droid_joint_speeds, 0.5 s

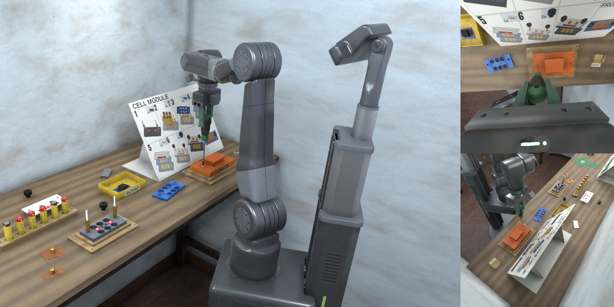R joints 47 19 76 0 85 156, 314 -373 1039, 0 0 -100, -40 -92 0, 31. Torso joints 342. Base. Camera 15 1059 1587, 12 -90 -41, -98 -17 8

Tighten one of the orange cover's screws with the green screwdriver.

[0.00, -0.02, 0.02, 0.00, -0.01, -2.12, 0.80, 0.000, 0.000, 0.000, 0.000]
